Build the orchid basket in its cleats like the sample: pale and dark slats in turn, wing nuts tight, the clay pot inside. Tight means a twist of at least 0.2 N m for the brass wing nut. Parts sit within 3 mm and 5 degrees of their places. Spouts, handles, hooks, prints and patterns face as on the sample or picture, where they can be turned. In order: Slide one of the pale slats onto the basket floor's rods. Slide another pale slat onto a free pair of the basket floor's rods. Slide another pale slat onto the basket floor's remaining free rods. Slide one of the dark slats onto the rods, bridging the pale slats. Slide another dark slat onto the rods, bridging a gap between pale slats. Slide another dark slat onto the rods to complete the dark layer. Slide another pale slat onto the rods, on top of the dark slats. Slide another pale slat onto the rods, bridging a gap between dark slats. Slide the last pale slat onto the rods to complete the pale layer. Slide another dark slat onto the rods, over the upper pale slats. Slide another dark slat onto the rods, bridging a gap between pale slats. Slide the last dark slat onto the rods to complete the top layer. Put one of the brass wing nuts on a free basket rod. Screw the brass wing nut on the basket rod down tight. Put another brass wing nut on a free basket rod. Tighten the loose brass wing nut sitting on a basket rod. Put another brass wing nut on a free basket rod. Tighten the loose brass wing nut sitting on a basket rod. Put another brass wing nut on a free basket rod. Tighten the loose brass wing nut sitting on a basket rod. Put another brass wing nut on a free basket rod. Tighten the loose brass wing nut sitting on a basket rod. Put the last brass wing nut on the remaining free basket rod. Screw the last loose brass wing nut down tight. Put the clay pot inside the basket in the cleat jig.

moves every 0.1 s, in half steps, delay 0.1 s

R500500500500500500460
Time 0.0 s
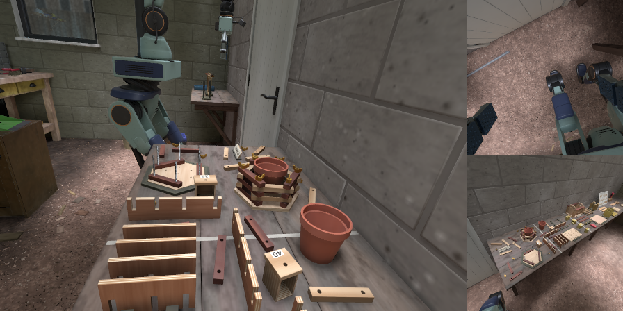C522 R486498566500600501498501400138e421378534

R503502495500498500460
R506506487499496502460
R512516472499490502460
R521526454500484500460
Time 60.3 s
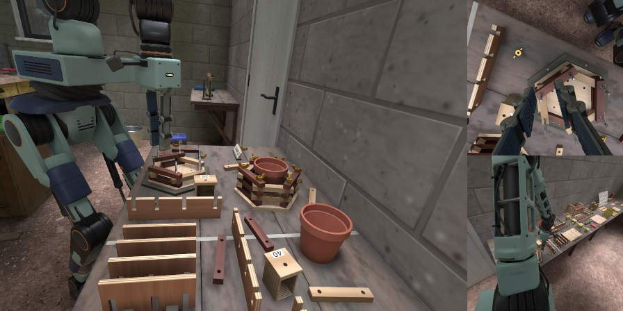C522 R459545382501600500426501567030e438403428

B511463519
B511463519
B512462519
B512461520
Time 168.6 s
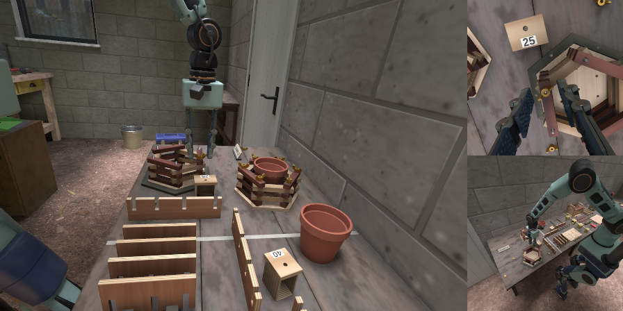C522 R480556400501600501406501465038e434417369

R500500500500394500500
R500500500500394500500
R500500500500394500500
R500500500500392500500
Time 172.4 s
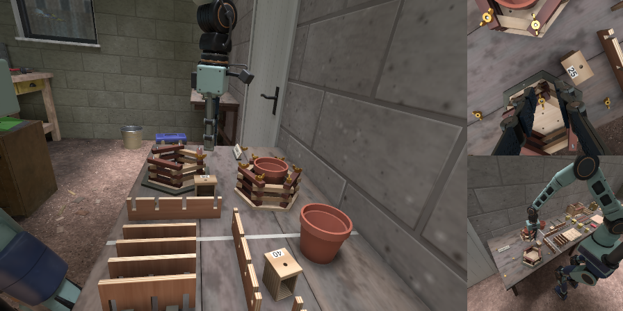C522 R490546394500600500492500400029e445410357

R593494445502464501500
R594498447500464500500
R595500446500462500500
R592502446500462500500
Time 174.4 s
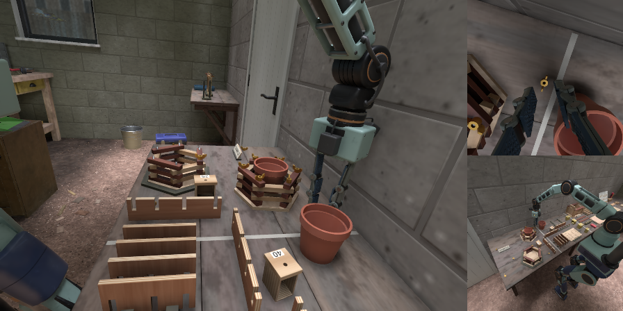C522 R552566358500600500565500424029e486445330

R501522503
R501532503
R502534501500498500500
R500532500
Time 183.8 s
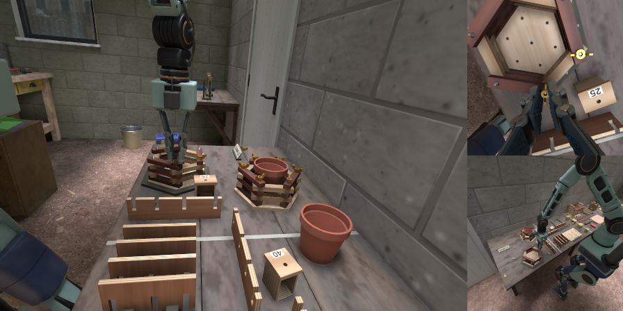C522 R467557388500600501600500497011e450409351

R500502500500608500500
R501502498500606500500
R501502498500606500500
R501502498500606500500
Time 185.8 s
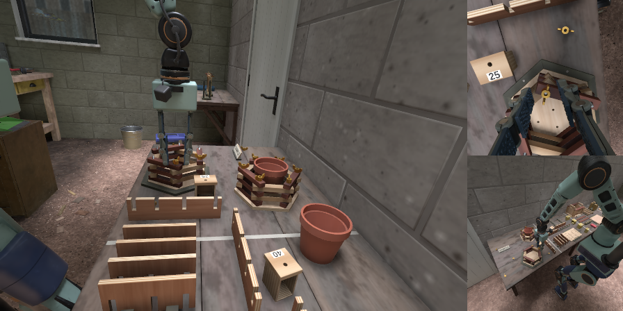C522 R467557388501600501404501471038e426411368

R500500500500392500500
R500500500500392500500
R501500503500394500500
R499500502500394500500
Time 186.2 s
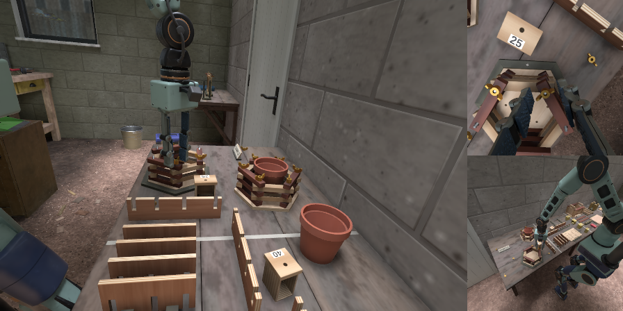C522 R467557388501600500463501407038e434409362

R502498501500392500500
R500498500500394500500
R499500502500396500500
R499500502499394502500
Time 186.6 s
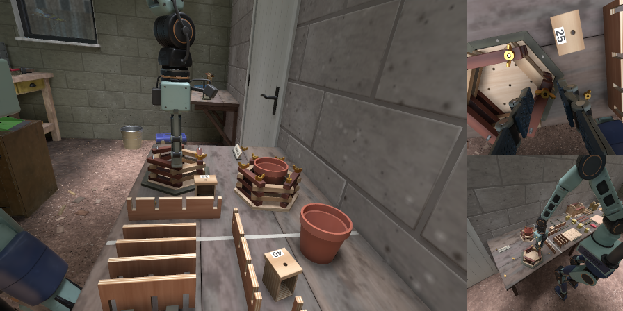C522 R467557388501600501532500405038e439408358

R500500500499392502500
R500500500500392500500
R498500499500392500500
R498500499500392500500
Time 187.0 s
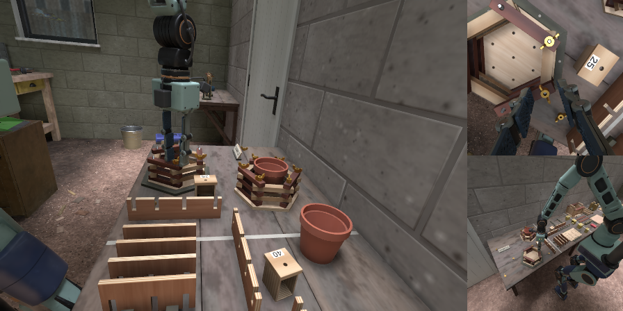C522 R467557388501600500590500457038e446408354

R500500500500394500500
R500500500500394500500
R500500500500392500500
R498502499500394500500
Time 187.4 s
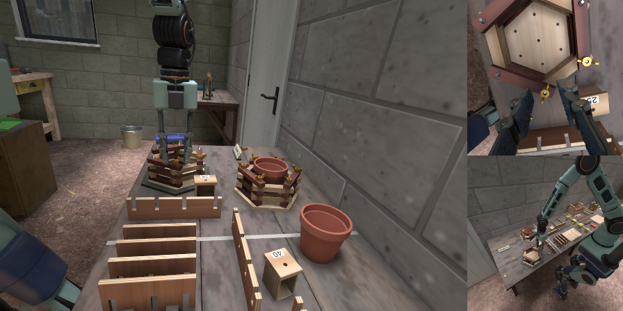C522 R467557388501600500593499536038e453409348

R498502499500394500500
R498500499500394500500
R499500497500394500500
R501500498500392500500
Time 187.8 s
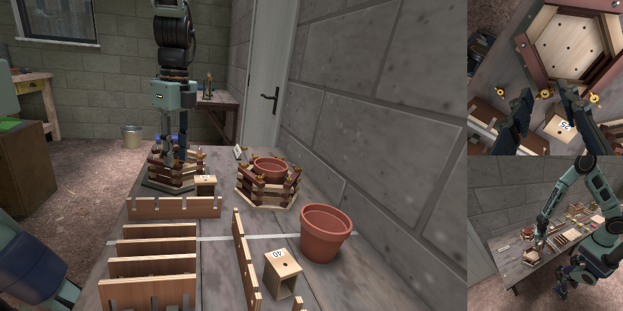C522 R466557388501600500539500592038e459411343

R501500498499394502500
R500500500500394500500
R500502500500394500500
R500500500500392500500
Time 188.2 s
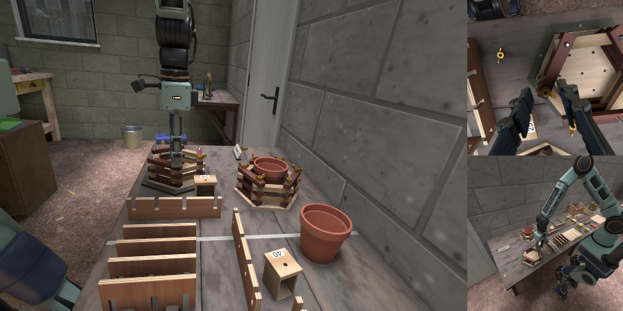C522 R466557387500600500461500592038e467415336

R501500498500396500469
R501500498500424500500
R500500500500454500500
R499500502500478500500
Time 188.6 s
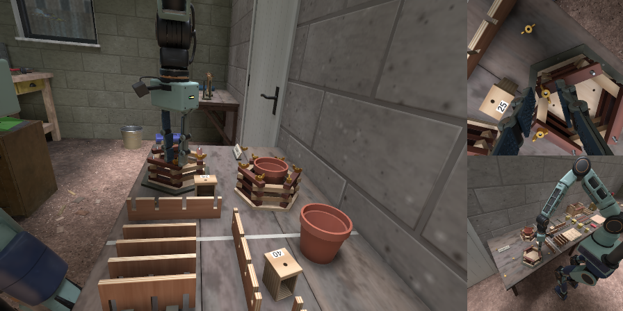C522 R467557387500600499410501544028e473419331

hold
hold
hold
hold
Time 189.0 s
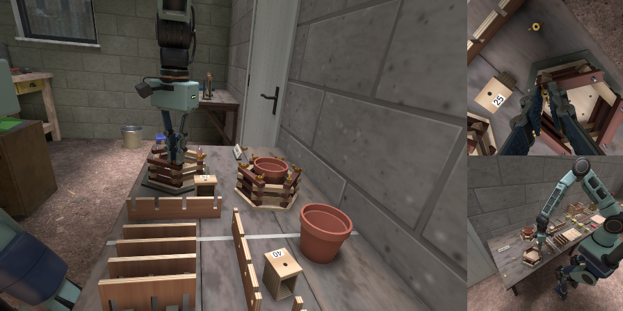C522 R466557387500600500406500535011e473419331

R500500500500524500500
R500500500500550500500
R498500499500576500500
R498500499500594500500
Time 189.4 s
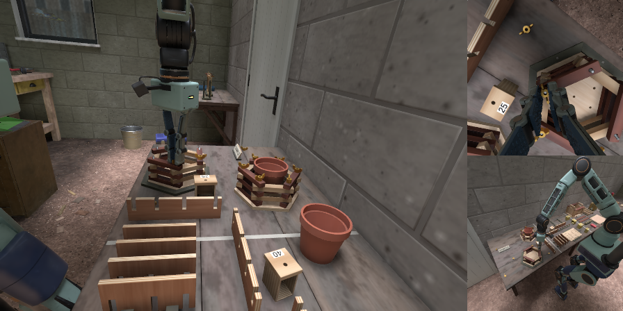C522 R466557387500600500418500557011e472418332

R498502499500602500500e468478529
R500502500500604500500
R499502502500606500500
R499502502500606500500
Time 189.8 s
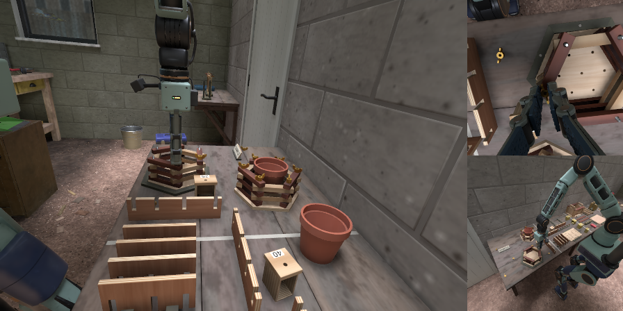C522 R466557387500600500480500598011e466414338

R499502502500606500500
R499502502500606500500
R499502502500606500500
R499502502500606500500
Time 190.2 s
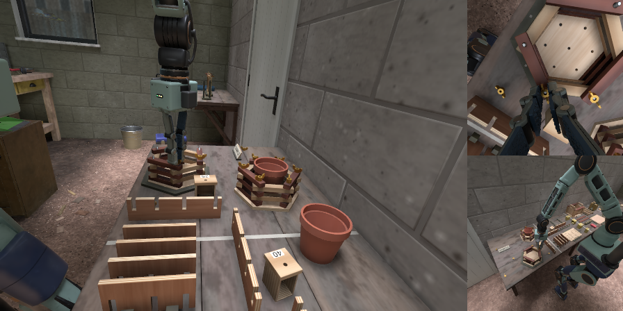C522 R467557388500600500556500583011e459411343

R500502500500604500500
R500502500500606500500
R500502500500606500500
R502502501500604500500
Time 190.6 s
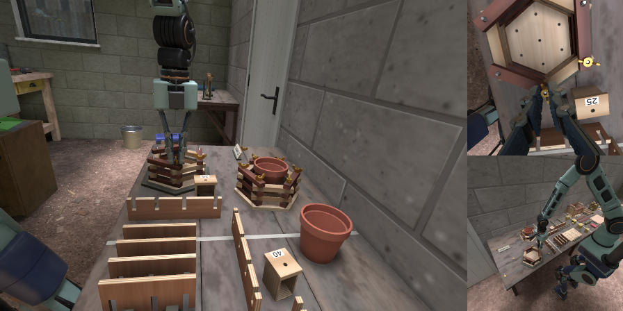C522 R467557388500600500598500518011e453409349

R502502501500604500500
R502502501500606500500
R502502501500604500500
R502502501500604500500
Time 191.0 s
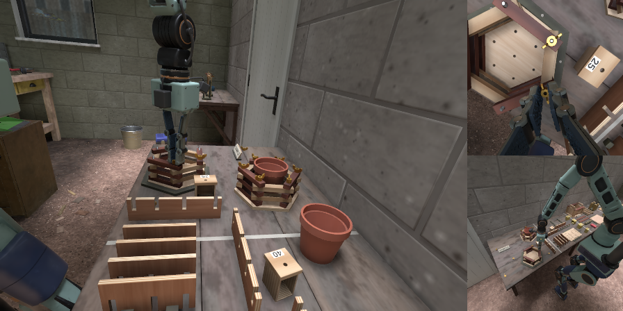C522 R467557388501600501576500435011e445408355

R500502500500604500500
R500502500500606500500
R500502500500604500500
R501502498500606500500
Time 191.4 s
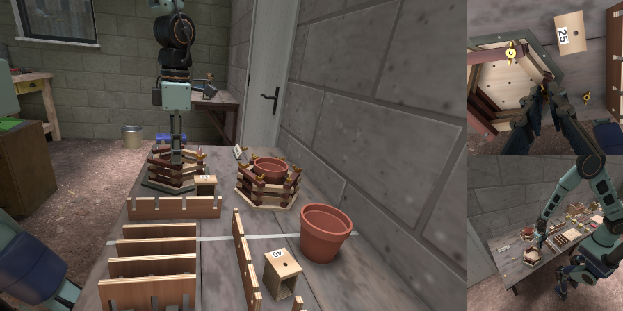C522 R467557388501600501518500402011e440408358

R501502498500604500500
R501502498500606500500
R500502500500606500500
R500502500500604500500
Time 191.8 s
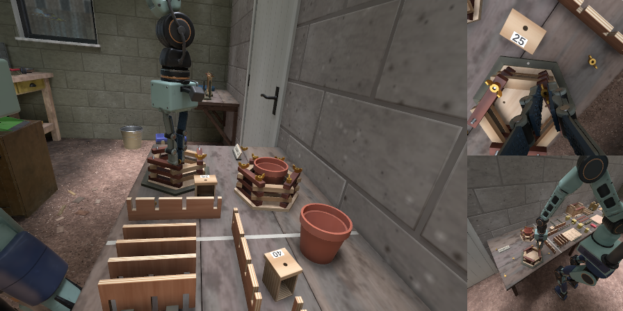C522 R467557388500600501442501418011e433409363

R498502499500602500500
R498502499498604499500
R498502499498604499500
R498502499500600500500
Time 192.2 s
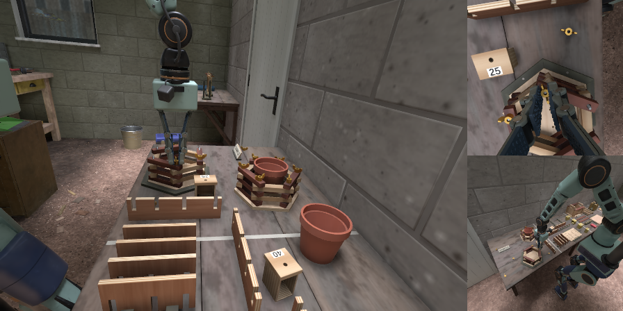C522 R467557388501600501401501483011e426411368

R498502499500574500500
R500502500500542500527
R500502500500496500500
R501500498498458499500
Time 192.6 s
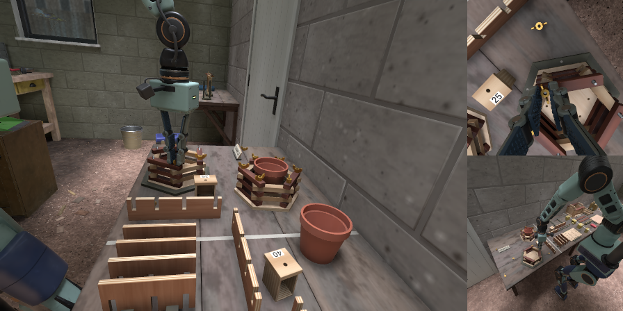C522 R467557388501600501404500527018e421413371

R501498498498426499500e516492489
R500500500500402500500
R502500501500394500500
R502500501500392500500
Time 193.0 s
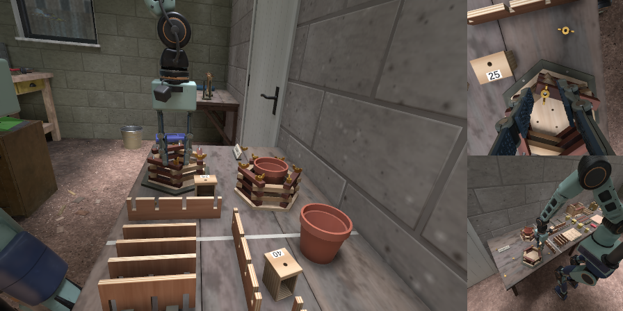C522 R467557388501600501405501469039e425412369

R502498501500392500500
R502498501500390500500
R500500500499392502500
R499500502499394502500
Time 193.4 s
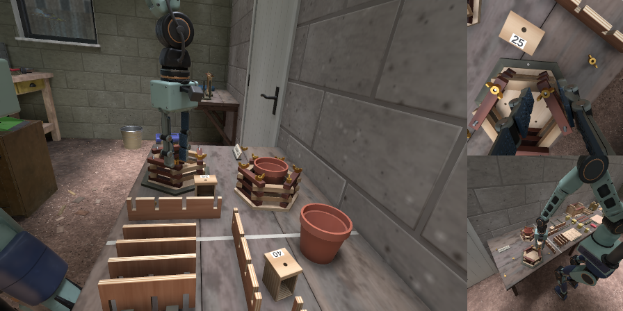C522 R467557388501600501457501410039e433409363

R501500503500394500500
R501500503500392500500
R500500500500394500500
R500500500500394500500
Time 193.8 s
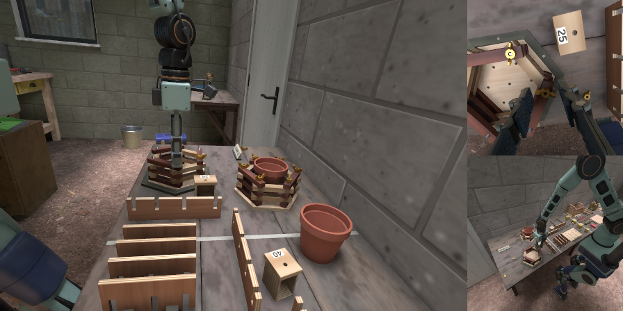C522 R467557388501600500544500410039e441408358

R498500499500392500500
R499500502500394500500
R499500502500392500500
R498500499499394502500
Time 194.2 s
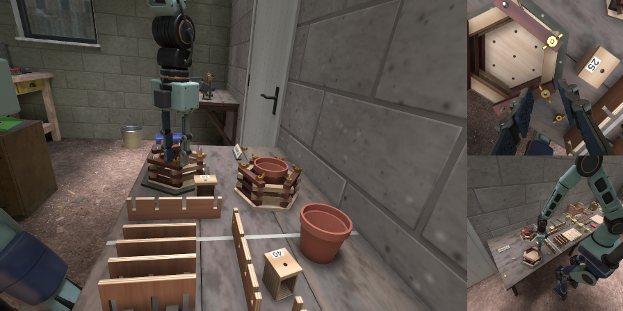C522 R467557388501600500592499461038e446408354

R498500499499394502500
R500500500500396500500
R500500500500392500500
R498500499500394500500
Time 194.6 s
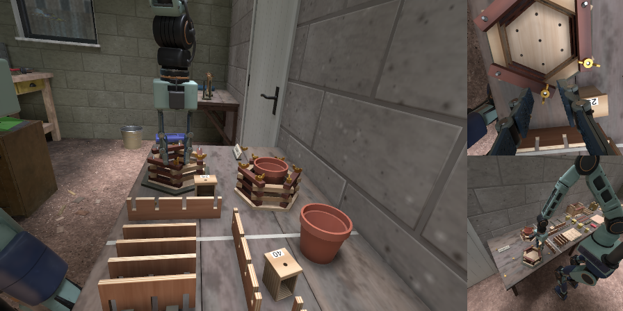C522 R467557388501600500592499539039e452409349

R499500497500394500500
R498502499500394500500
R498500499500392500500e529512476
R500500500500394500500
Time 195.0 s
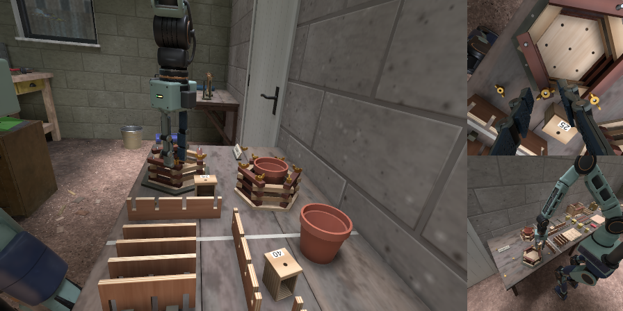C522 R466557388501600500536500593039e459411343

R499500497499392502500
R501500498499394502500
R501500498500394500500
R500500500502398501468
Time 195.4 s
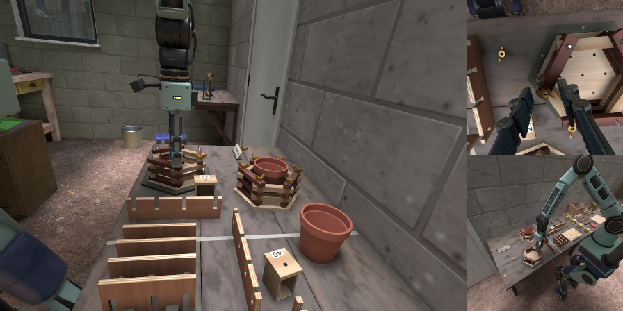C522 R466557387500600499458501591039e466414337

R500502500500422500500
R503502499500454500500
R499500502500478500500
hold
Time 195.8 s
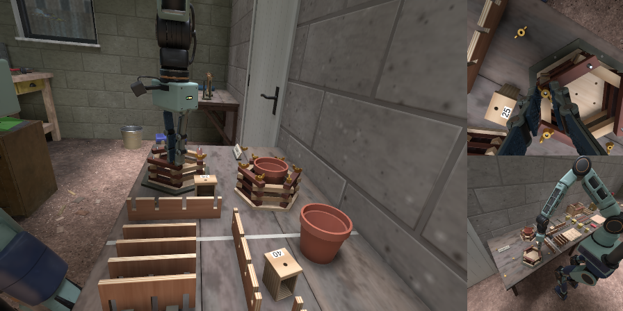C522 R466557387500600499419500559012e471418333

hold
hold
hold
R500500500500524500500
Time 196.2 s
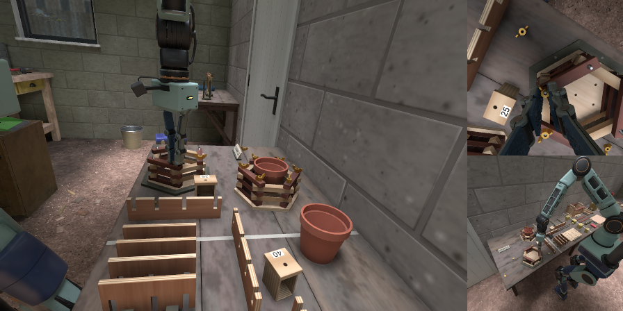C522 R466557387500600499419501558011e471418333

R500500500500550500500
R500500500500576500500
R498500499500596500500
R500500500500604500500
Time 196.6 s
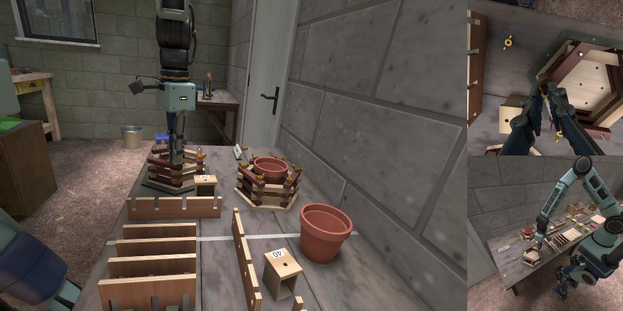C522 R466557387500600500451500587011e469416335

R500500500500606500500
R500500500500604500500
R500500500500606500500
R500500500500604500500
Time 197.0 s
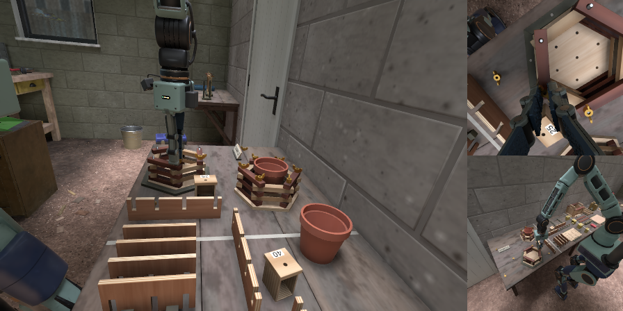C522 R466557388500600500527500596011e462412341

R500500500500604500500
R500500500500604500500
R500500500500604500500
R500500500500606500500
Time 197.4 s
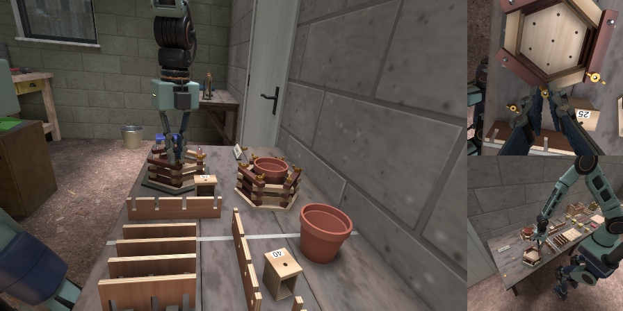C522 R467557388500600500587500549011e456410346

R500500500498606499500
R500500500498604499500
R500500500500604500500
R500500500500604500500
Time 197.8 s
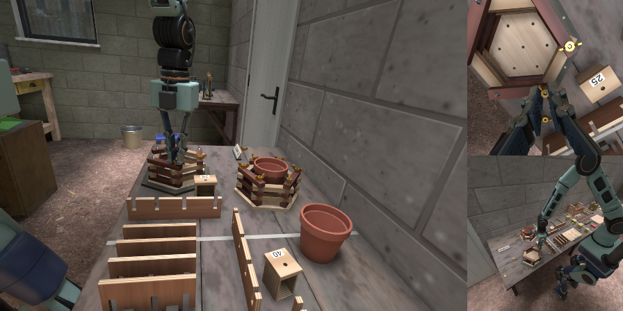C522 R467557388500600500596500473011e449409351

R500500500500604500500
R500500500500604500500
R502500501500604500500
R501500498500604500500
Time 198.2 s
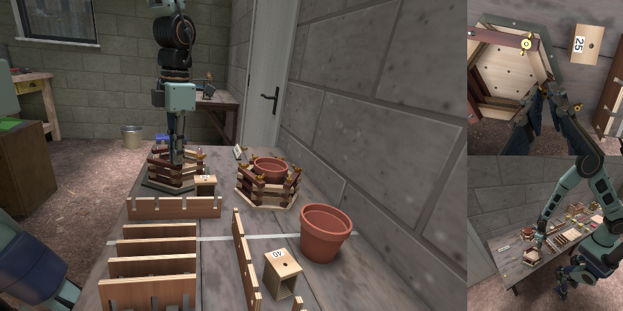C522 R467557388501600501549500413011e443408356

R501500498500604500500
R501500498500602500500
R501500498500604500500
R500500500500604500500
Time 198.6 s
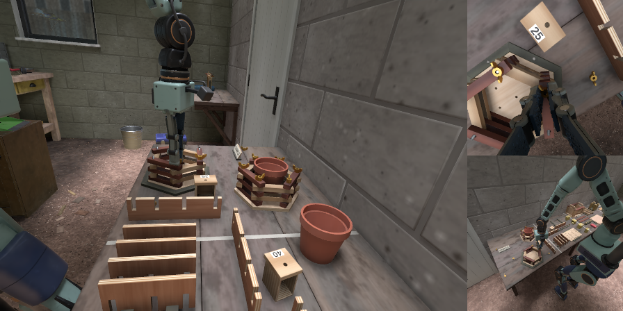C522 R467557388501600501473501404011e437409361

R500500500500604500500
R500500500500604500500
R498500499500604500500
R498500499500604500500
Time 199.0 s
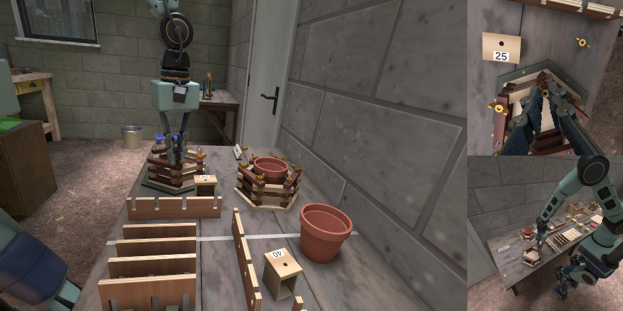C522 R467557388501600501413501450011e430410366

R498500499500606500500
R498500499500604500500e457518528
R498500499500604500500
R498500499500606500500
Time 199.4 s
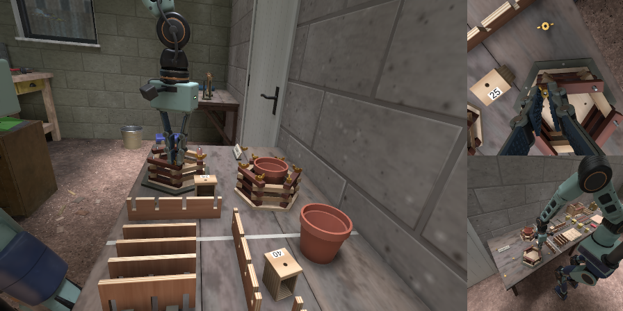C522 R467557388501600501404500527011e422413371

R500500500500604500500
R500500500499604502500
R499500502499600502500
R499500502498576499500
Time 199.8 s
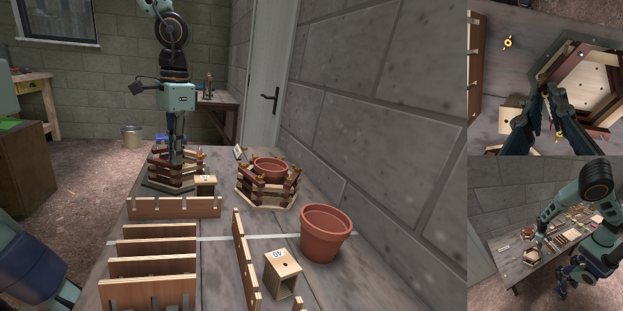C522 R466557388500600501457499590011e413418376

R500500500498546499500
R501500498500524500500
hold
hold
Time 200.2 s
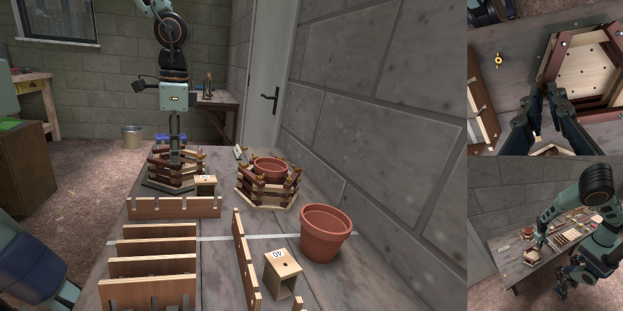C522 R466557389501600501478499598011e411419377

R503500499500500500519
hold
R500500500
hold
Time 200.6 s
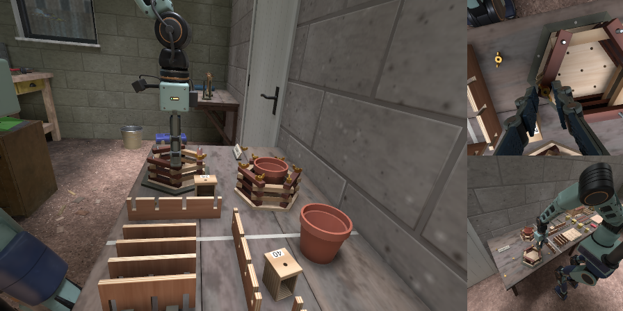C522 R467557389501600501478499598029e411419377

hold
hold
R500488500
R498474499498496499500
R497460493498480499500
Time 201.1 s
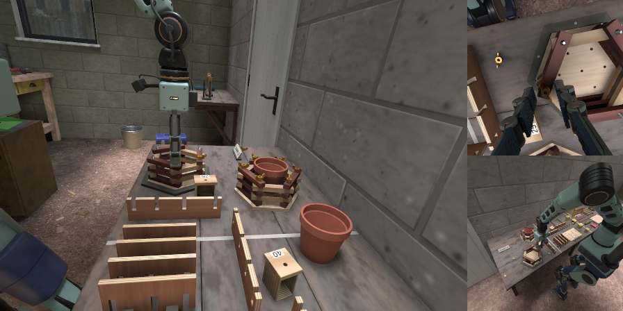C522 R467556389501600501478499598030e410419377

R494452487500458500490
R492460479500432500500
R488476474499414502500
R486488473499408502500
